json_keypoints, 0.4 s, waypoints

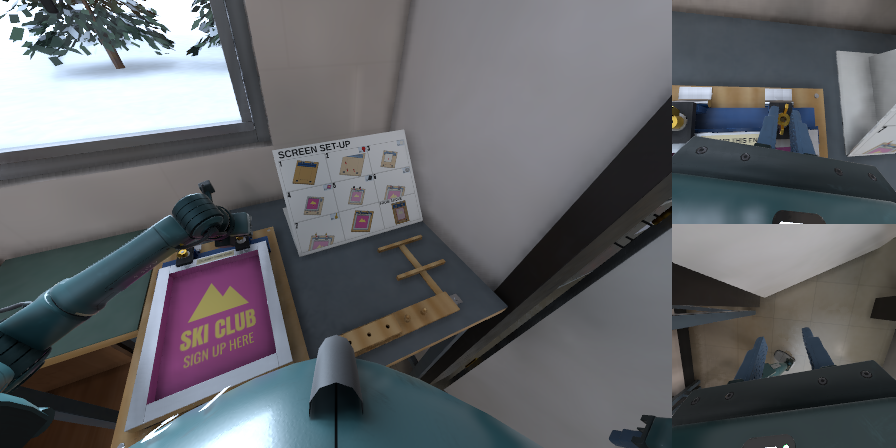R 120 -489 -9, 16 -19 -97, -77 -64 -1, 50. L 532 258 81, 59 9 -80, 16 -99 1, 17. Base. Head 0 43. Camera 112 0 507, 73 0 -68, 0 -100 0
{"right": {"points": [100.4, -467.0, 107.7, 146.9, -467.2, -8.3, 93.3, -511.5, -8.8]}, "left": {"points": [462.1, 247.2, 177.8, 535.5, 240.1, 81.3, 529.5, 276.3, 81.1]}, "base": [0.0, 0.0, 0.000], "head": [0.000, 0.750]}

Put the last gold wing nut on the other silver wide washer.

{"right": {"points": [100.9, -468.0, 108.6, 147.1, -467.9, -7.4, 93.5, -512.2, -8.0]}, "left": {"points": [462.0, 247.2, 173.7, 534.1, 248.3, 77.3, 530.9, 268.1, 77.2]}, "base": [0.4, -0.4, 0.000]}
